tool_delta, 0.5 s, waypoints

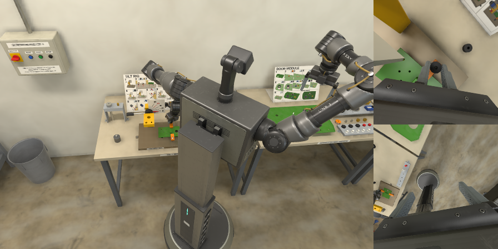R 629 689 908, 0 100 0, 78 0 -63, 110. L -82 1267 1284, -21 94 28, 79 -1 61, 27. Base. Camera 1341, 2 71 70, 100 -3 0

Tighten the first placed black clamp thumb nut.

R501500500 L500501499520500448515 B500500499
